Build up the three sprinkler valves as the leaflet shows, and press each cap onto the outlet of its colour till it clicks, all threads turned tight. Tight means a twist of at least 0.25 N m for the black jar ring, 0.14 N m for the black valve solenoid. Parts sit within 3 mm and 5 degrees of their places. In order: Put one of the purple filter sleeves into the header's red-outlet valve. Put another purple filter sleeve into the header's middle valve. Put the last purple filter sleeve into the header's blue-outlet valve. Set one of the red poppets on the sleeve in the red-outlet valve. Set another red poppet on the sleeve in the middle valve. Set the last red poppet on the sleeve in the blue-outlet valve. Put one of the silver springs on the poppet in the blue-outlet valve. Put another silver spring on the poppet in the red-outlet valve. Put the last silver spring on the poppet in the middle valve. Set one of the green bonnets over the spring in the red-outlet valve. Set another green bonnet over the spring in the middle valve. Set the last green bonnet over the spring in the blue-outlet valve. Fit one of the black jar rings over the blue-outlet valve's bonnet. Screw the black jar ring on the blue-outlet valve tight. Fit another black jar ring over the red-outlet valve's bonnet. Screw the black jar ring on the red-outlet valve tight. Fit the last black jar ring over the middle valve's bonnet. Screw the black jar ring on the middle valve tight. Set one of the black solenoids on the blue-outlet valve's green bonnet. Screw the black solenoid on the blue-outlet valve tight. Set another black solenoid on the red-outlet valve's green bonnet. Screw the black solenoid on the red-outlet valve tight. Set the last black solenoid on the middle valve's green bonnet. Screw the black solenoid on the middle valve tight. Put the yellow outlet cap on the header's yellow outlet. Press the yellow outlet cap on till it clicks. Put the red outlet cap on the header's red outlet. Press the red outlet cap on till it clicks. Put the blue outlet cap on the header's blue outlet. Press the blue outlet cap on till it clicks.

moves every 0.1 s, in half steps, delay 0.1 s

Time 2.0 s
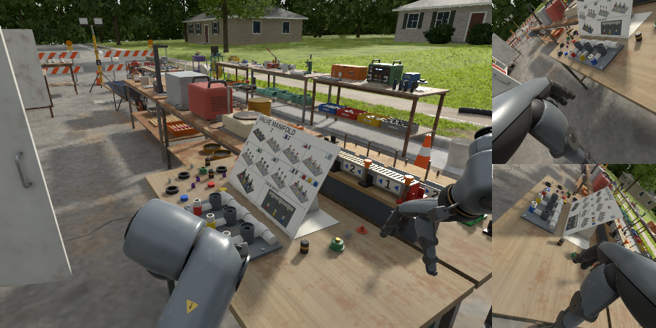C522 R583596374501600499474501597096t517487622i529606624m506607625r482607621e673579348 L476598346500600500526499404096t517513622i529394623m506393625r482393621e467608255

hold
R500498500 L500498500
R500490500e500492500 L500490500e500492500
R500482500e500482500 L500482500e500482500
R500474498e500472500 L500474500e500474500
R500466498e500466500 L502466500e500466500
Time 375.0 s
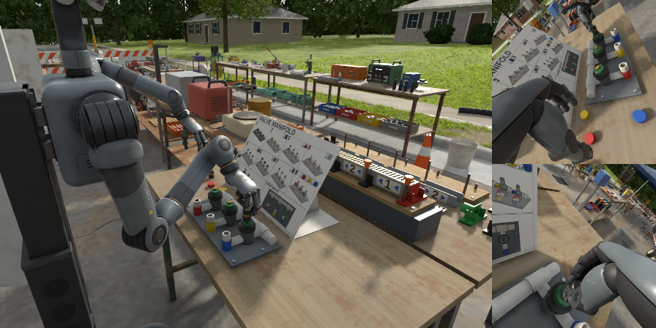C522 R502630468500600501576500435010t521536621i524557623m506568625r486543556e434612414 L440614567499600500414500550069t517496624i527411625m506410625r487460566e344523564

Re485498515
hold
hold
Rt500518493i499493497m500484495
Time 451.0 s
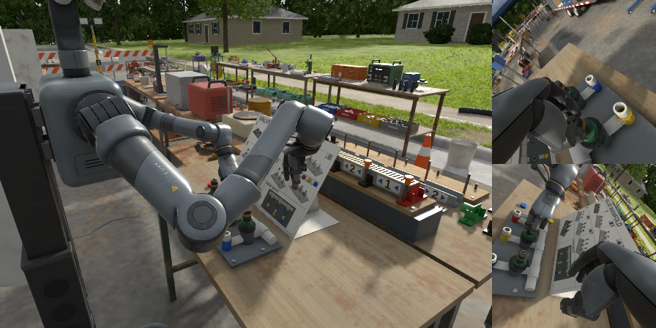C522 R534594449500600500486500599037t516520623i526574624m506574625r487540566e481577368 L483630492500600501466499594018t517470623i525437625m506434624r487459558e399574556

L507500507500608502500
L509498506500604502500
L509498504500586502500
L509498502502562502500
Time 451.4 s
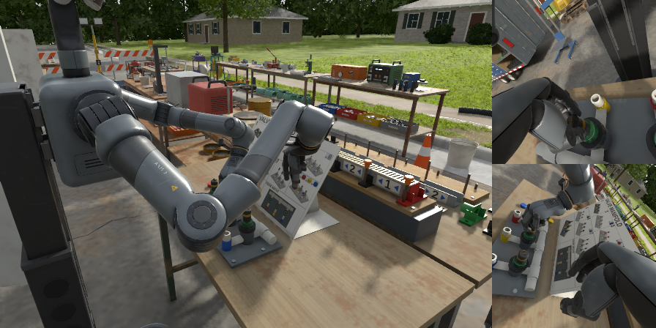C522 R533594449500600500486500599037t516520623i526574624m506574625r487540566e481577368 L484630493500600500552500586019t517470623i525436625m506434624r487458557e421568543

L507498503502532500500
L507498503502510500500
hold
hold
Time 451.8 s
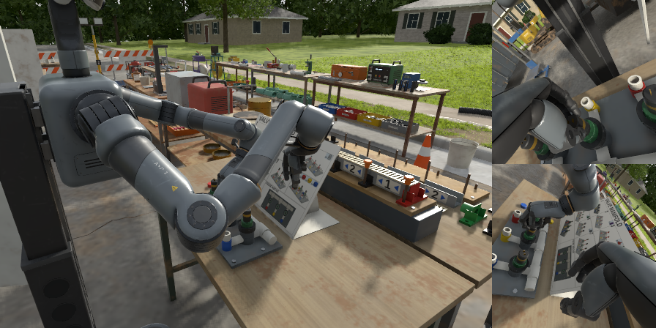C522 R533594449500600500485500599037t516520623i526574624m506574625r487540566e481577368 L484630493499600500569501573018t518470623i525436625m506434624r487458557e424567540

Lt501480493i499512496m500512495
Lt500493498i500504499m500504499
L506500501502498500500t500501500i500499500m500499500
Li500499500m500499500
L504500501500498500500t500502500i500499500m500499500
L504500501500494500500t500503500i500499500m500499500
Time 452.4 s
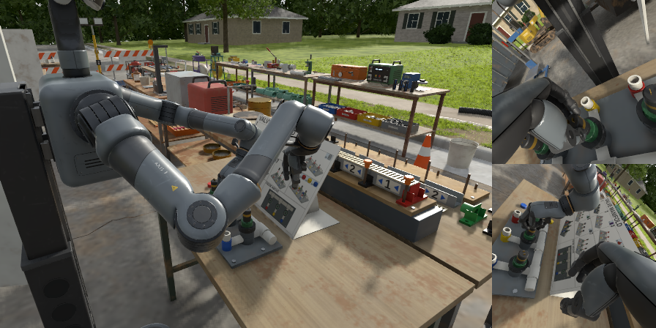C522 R533594449500600500486500599037t516520623i526574624m506574625r487540566e481577368 L484630493499600500568500573023t518471623i525433625m506431625r487458557e424567540

L502500500502476500500t499506500i501495499m500496499r500501501
L500500500502454500500t499508500i501493499m500493499r500501505
L498500500500428500500t499506501i501493499m500495500
L496500501500404498500i500497500m500498500r500501506e423520557
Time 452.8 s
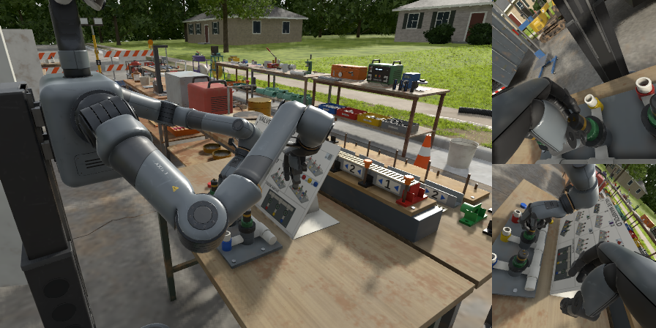C522 R534594449499600500486500599037t516520623i526574624m506574625r487540566e481577368 L485630493499600501547499588035t517478623i526427624m506426624r487459560e417570546

L494500499500394498500m500501500r500501505
L493498497500392498500i500501500
L497500496500394500500i500501500r500500502
L499500496500396498500r500500501
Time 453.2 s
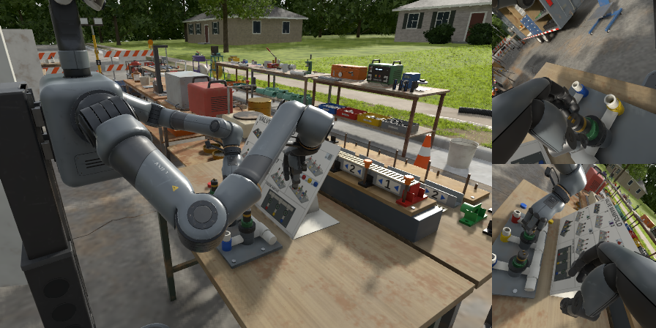C522 R534594450499600500486500599037t516520623i526574624m506574625r487540566e481577368 L484630493499600502470498595038t517480624i526425624m506426624r487460566e399573556

L499500494500396498500r500500501e434550494
L501500494500394498500
L503500495500392498500
L504498497502390498500
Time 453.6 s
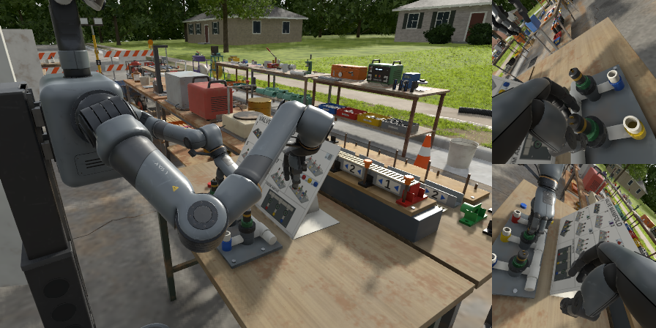C522 R534594449499600500486500599037t516520623i526574624m506574625r487540566e481577368 L484630492499600501411498545038t517480624i526426624m506426624r487460567e388587551

L504500497502390498500
L504502497502390498500
L504500499502390500500
L504500499502394500500
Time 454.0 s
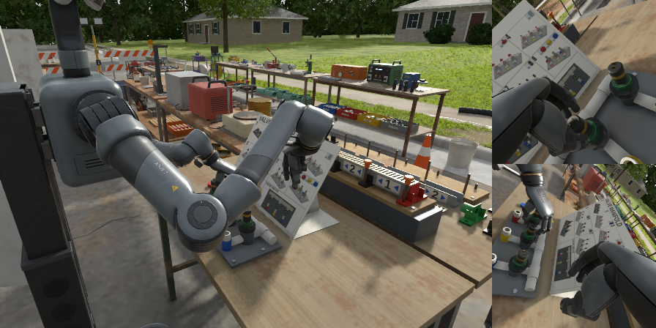C522 R534594449499600500486500599037t516520623i526574624m506574625r487540566e481577368 L484629491499600500406499465038t517480624i526426624m506426624r487460567e390601532

L504500497502412502500
L502500498502434502500e537510438
L500500500502464502500
hold
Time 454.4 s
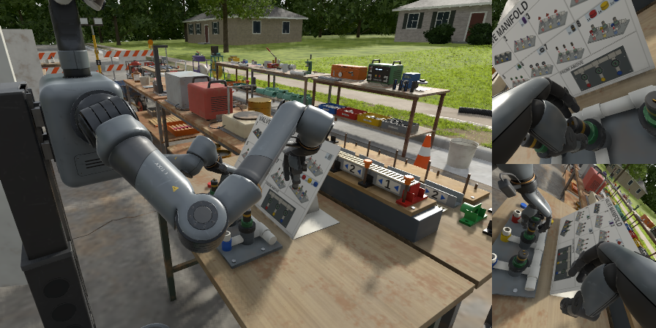C522 R534594449499600500486500599037t516520623i526574624m506574625r487540566e481577368 L485629491499600500441500419038t517480624i526426624m506426624r487460567e398604518

hold
hold
L496500499500498500500t500497500i500501500m500502500
Lt500495500i500504500m500504500
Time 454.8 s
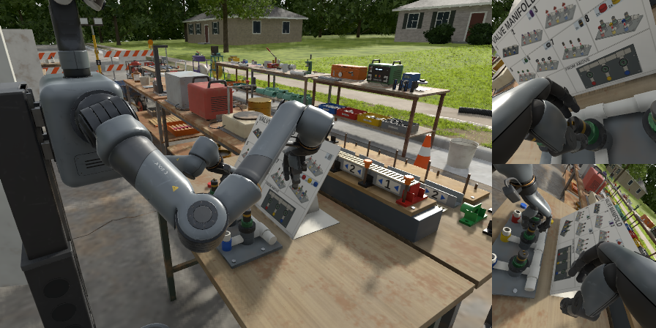C522 R534594449500600500486500599037t516520623i526574624m506574625r487540566e481577368 L485629491499600500443500418038t517480624i526426624m506426624r487460567e398604518

L496500499t500495500m500504500
Lt500495500i500504500m500504500
Lt500496500i500504500m500504500
L500500500500502500500t500496500i500504500m500504500
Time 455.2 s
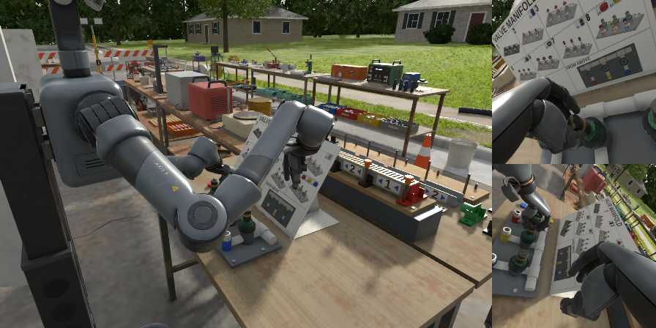C522 R534594449499600500486500599037t516520623i526574624m506574625r487540566e481577368 L484629491499600500443500417027t517474624i526430624m506431624r487460567e397605517

Lt500496500i500504500m500504500
L500500500500504500500t500501500i500504500m500499500
L502500500500522500500i500502500m500499500
L502500500500546500500t501488497i500504499m500505498r500500499
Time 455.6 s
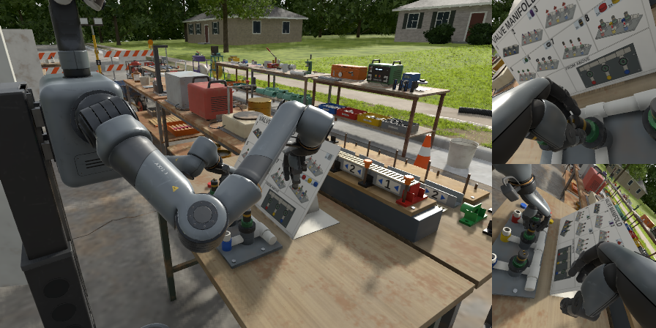C522 R534594449499600500486500599037t516520623i526574624m506574625r487540566e481577368 L484629491499600501440500420023t517473624i525434625m506432625r487460567e396604519

L500500500500576500500t502476492i499509497m500512496r500500497
L496500501500598500500t502474491i499510497m500512496e457468596
L494498503500606500500t502473490i499510497m500513495r500500497
L497498505500608500500t503471488i499511496m500514494r500500497
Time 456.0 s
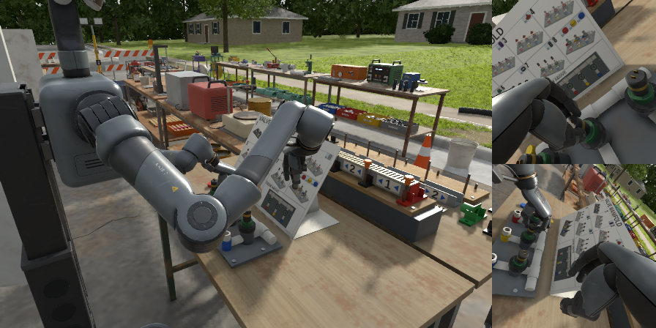C522 R534594449500600500486500599037t516520623i526574624m506574625r487540566e481577368 L484630490499600501405499469018t518470623i525437624m506433624r487460564e389598537

L497500507498608500500t503470488i499512496m500516494r500500497e485430590
L497498507498610500500m500515494r500500497
L500498508498606500500t502471488r500500497
L500500508498604502500
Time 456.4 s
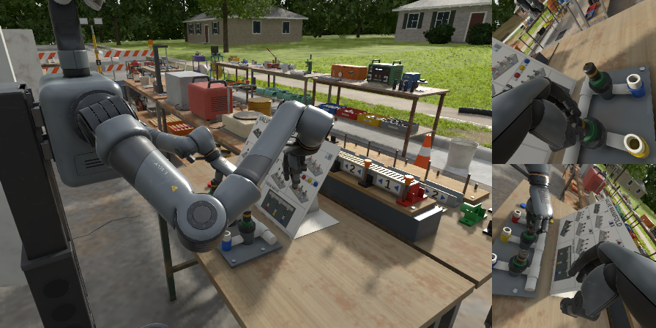C522 R534594449500600500486500599037t516520623i526574624m506574625r487540566e481577368 L483630491499600502413499549018t518469623i525437624m506433624r487460560e389582555

L502500510500604502500r500499498e560430525
L504500509500602502500e569452499
L506500509498604502500e577470479
L507500507498608502500m500516493r500499499
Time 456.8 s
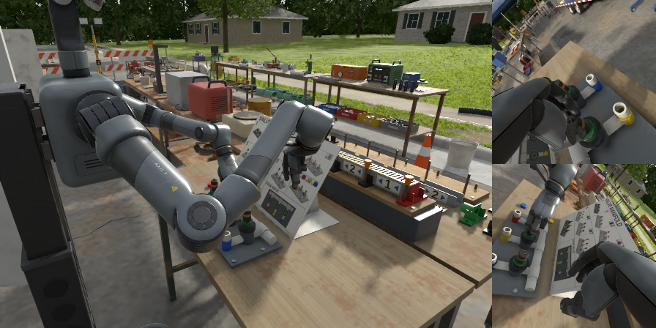C522 R533594449500600500486500599037t516520623i526574624m506574625r487540566e481577368 L483630492500600502472498596018t518469623i525437624m506433624r487459558e404570556

L509500506498610502500
L511500504500608502500
L511498502500590500500
L510498500500566500500
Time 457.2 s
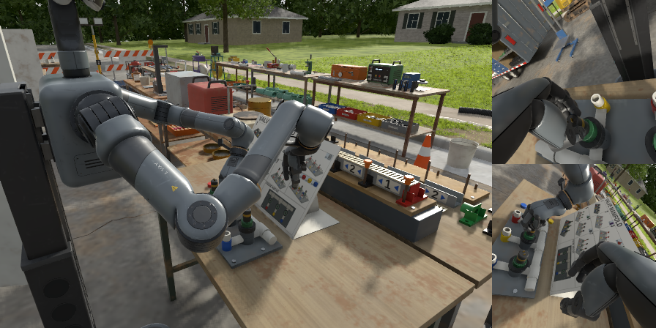C522 R533594450500600500486500599037t516520623i526574624m506574625r487540566e481577368 L484630493500600500542500591018t518469623i525436624m506433624r487458557e418568547

L508498498502538502500
L508498498502516500500
Lt501473488r500499499
hold
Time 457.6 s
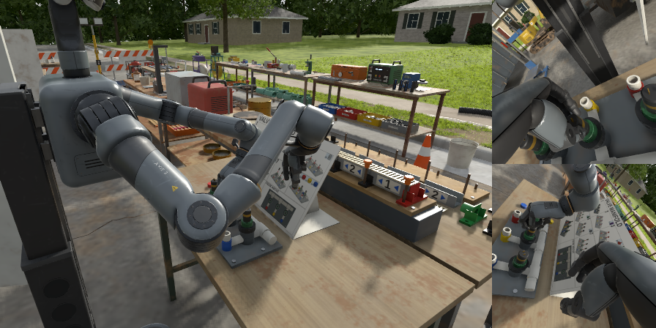C522 R533594450500600500485500599037t516520623i526574624m506574625r487540566e481577369 L484630494499600500569500572018t518468623i525436624m506433624r487458557e425566540

Lt500476491i499511496m500515494
L506498499502498500500t500490497i500505499m500506498
Lt500501500i500499500m500500501r500501501
Lt500501500m500499500
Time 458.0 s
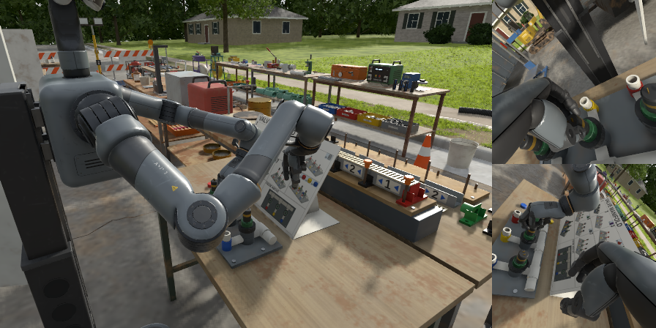C522 R533594450500600500486500599037t516520623i526574624m506574625r487540566e481577368 L484630494499600501569500572020t518469623i525435624m506431625r486457556e425566540

L506500499500498500500t500502500i500499500m500499500
Lt500502500i500499500m500499499
L504500497500496500500t500505500i500497500m500496500
L502500498502482500500t499509501i501493500m500493500r500501504
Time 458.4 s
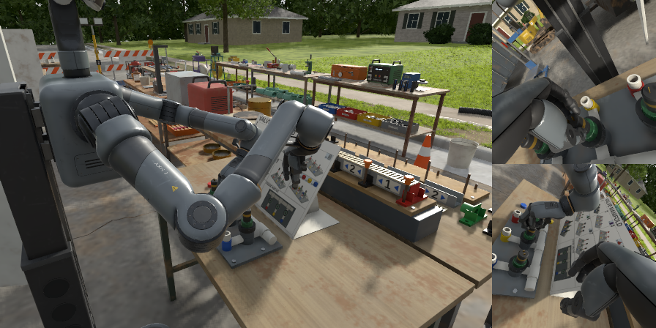C522 R534594449500600500486500599037t516520623i526574624m506574625r487540566e481577368 L485630493499600500568500573025t518472623i526431625m506429624r487458557e425566540

L500500500502460500500i501492500m500494500r500501505e475502527
L498500500500432500500m500499500r500501505
L494500501500408498500i500499500m500502500r500501505
L494500499500396498500i500502500r500501504
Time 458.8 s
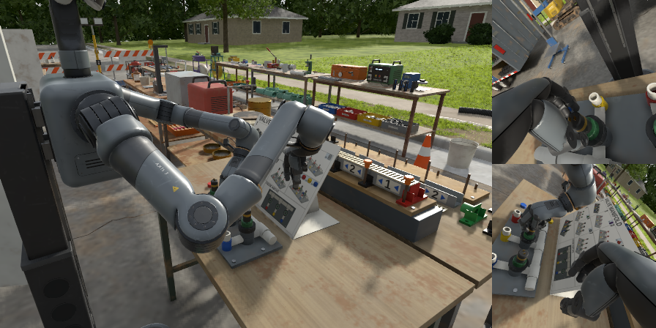C522 R534594449499600500486500599037t516520623i526574624m506574625r487540566e481577368 L485630493500600501526499597039t517479624i526424625m506425625r487459563e415568549

L494500499500392498500r500500503
L497500496500394498500r500500502
L499500494500398498500
L499500494500400498500
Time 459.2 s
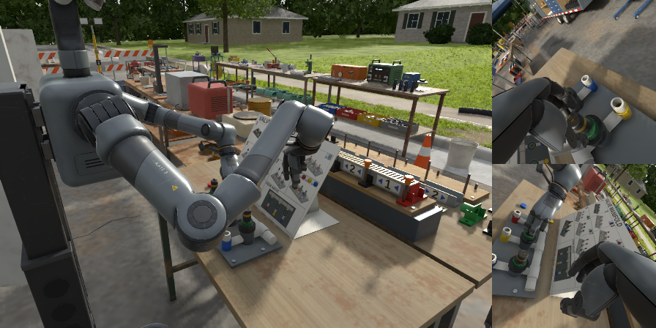C522 R534594449499600500486500599037t516520623i526574624m506574625r487540566e481577368 L484630493499600502449498586037t517480624i526426625m506426625r487460566e397572558

L499498494498400498500
L501500496500396498500
L503500495502392498500
L503498495502390498500
